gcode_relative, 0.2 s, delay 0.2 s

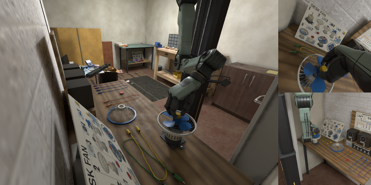R 340 455 963, 0 0 -100, 100 -7 0, 23, tips 19 35 149, 31 77 150, 8 77 150, -13 52 68. Camera 653 840 1301, -27 -85 -46, -96 29 3

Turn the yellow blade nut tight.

G91 G1 X0.5 Y-0.3 Z0.2 A-0.3 B0.1 C15.0 S28.7
